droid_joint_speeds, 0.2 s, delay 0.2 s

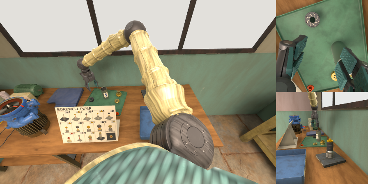R joints 111 42 37 81 116 58 31, 842 -422 187, -1 0 -100, -13 -99 0, 64. Torso joints 727. Base. Head -55 45. Camera 96 -66 848, 40 -58 -71, -82 -57 0

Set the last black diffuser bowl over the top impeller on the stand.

[-0.28, -0.16, 0.07, -0.28, 0.05, -0.08, -0.06, 0.43, 0.000, 0.000, 0.000, 0.00, 0.00, 0.00]
